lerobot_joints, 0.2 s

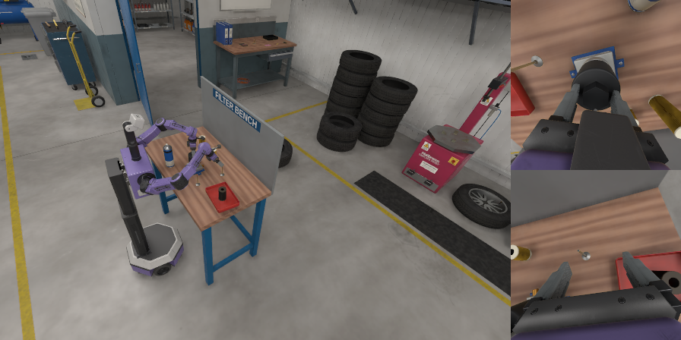R joints 134 45 65 95 73 83 21, 609 -207 1228, 56 4 -83, 7 -100 0, 94. L joints 116 19 88 84 -24 -123 -88, 483 25 1183, 0 0 -100, 29 96 0, 59. Torso joints 790. Base. Camera -13 -1639 2517, 43 62 -66, 86 -50 9
{"right_j1.pos": 134.3, "right_j2.pos": 44.8, "right_j3.pos": 64.8, "right_j4.pos": 95.4, "right_j5.pos": 73.4, "right_j6.pos": 82.7, "right_j7.pos": 20.6, "right_grip.pos": 100, "left_j1.pos": 115.9, "left_j2.pos": 19.3, "left_j3.pos": 87.9, "left_j4.pos": 83.9, "left_j5.pos": -23.6, "left_j6.pos": -122.7, "left_j7.pos": -88.2, "left_grip.pos": 63, "t1.pos": 790.5, "forward.pos": 0.0, "left.pos": 0.0, "turn_left.pos": 0.0}

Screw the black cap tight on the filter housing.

{"right_j1.pos": 134.3, "right_j2.pos": 44.8, "right_j3.pos": 64.8, "right_j4.pos": 95.4, "right_j5.pos": 73.4, "right_j6.pos": 82.7, "right_j7.pos": 20.7, "right_grip.pos": 100, "left_j1.pos": 123.2, "left_j2.pos": 18.5, "left_j3.pos": 78.7, "left_j4.pos": 83.9, "left_j5.pos": -20.9, "left_j6.pos": -114.5, "left_j7.pos": -60.2, "left_grip.pos": 63, "t1.pos": 791.1, "forward.pos": 0.0, "left.pos": 0.0, "turn_left.pos": 0.0}
